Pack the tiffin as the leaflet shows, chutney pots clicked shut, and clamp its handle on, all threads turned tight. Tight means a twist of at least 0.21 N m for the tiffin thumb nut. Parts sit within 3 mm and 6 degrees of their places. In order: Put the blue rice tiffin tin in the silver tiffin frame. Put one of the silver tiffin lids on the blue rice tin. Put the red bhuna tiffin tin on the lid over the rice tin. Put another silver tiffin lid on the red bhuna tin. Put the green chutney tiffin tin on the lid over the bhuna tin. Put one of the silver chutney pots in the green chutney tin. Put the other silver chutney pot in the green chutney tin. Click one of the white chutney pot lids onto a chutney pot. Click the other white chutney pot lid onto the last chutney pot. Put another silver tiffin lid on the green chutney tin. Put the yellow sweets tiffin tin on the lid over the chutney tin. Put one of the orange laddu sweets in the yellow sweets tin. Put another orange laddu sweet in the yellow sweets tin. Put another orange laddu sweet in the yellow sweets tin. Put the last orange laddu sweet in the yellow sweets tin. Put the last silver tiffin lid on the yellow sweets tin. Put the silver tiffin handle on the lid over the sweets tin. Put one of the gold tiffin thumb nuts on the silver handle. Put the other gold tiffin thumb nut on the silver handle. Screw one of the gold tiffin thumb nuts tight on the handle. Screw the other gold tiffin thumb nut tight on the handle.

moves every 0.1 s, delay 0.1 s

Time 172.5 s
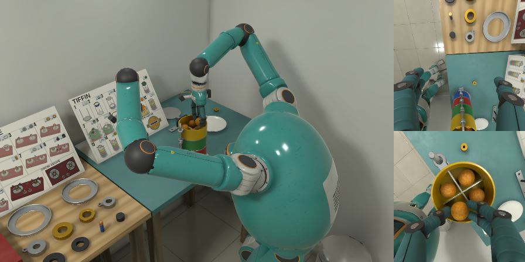C534 R507713583500600500472500596027t500477645i512521646m488521646e552646641 L450699529500600500435500576126t500575646i512426647m488426647e467663459

R500508500500501500500i500499500
R500507500t500502499
R500505500m500498499
R500502500
Rt500501500
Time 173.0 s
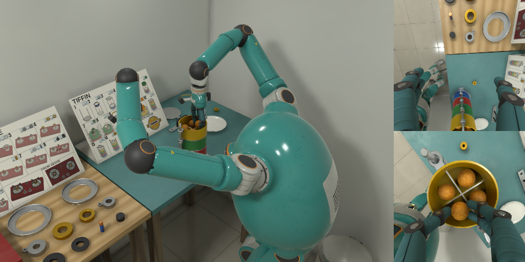C534 R507716583500600500473500596027t500477645i512521647m488522647e551647641 L450699529500600500435500576126t500575646i512426647m488426647e467663459

hold
Ri500499500m500499500
Rt500501500
Rt500500499i500501500m500501500
Rt500498500i500502500m500502500
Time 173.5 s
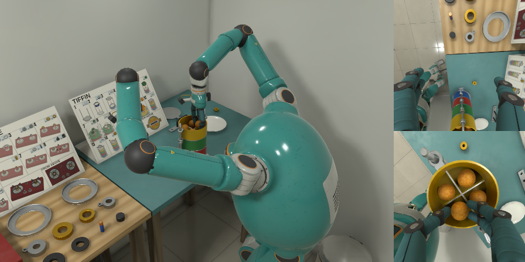C534 R507716583500600500473500596028t500476645i512521647m488522647e551647641 L450699529500600500435500576126t500575646i512426647m488426647e467663459

hold
Rt500499500
Ri500502500m500501500
hold
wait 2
R500500500500497500500t500507501i500490500m500491500
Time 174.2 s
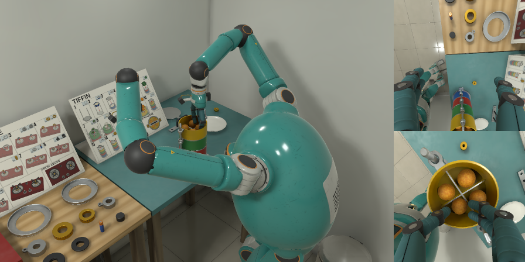C534 R507716583500600500473500596032t500475645i512524647m488524647e551647641 L450699529500600500435500576126t500575646i512426647m488426647e467663459

R500500500500494500500t500511501i500487500m500488500
R500501500500494500500t500511500i500487499m500487499
R500501499500494500500t500506499i500493499m500494499
R500500499500494500500i500498499m500499499
R500500500500494500500t500502500i500499500m500499500
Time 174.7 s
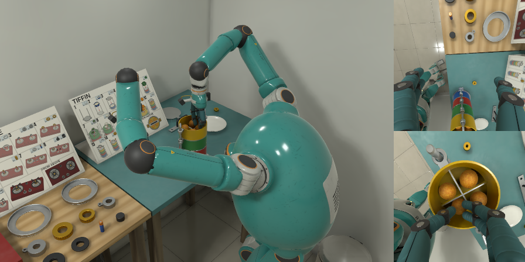C534 R507716583500600500464500593009t500486645i512512647m488512646e551648642 L450699529500600500435500576126t500575646i512426647m488426647e467663459

Rt500502500i500499500m500498500
Rt500501500m500500501
R502500500i500498500m500499500
R504500500t500501500
R505500500
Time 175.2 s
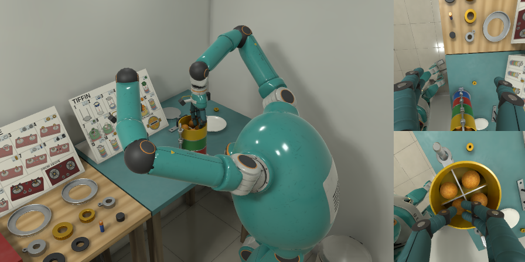C534 R507716583500600500460500591007t500487645i512511647m488512647e551649642 L450699529500600500435500576126t500575646i512426647m488426647e467663459

R504500500
hold
Rt500502499i500498499
hold
Rm500499500
R500499500t500501500i500499500
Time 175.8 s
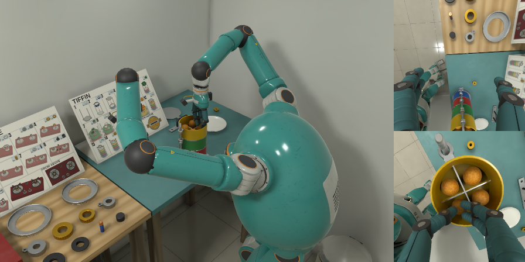C534 R509716583500600500460500591006t500488645i512510646m488511646e552648642 L450699529500600500435500576126t500575646i512426647m488426647e467663459

R500493500t500500501i500500501
R500485500t500499500i500501500m500501500
R500478500t500492500i500509500m500508500
R500475500t500484500i500517500m500516500e508490496
R500482500t500484500i500518500m500516500
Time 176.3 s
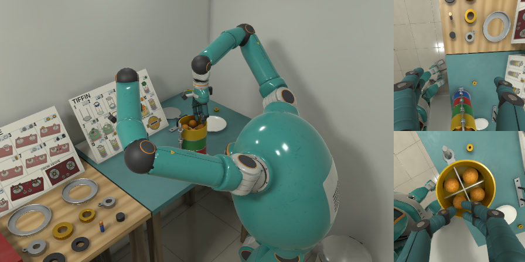C534 R509709583500600500460500591013t500484645i512513646m488515646e553647642 L450699529500600500435500576126t500575646i512426647m488426647e467663459

R500491500
Rm500506500
R500499500
hold
hold
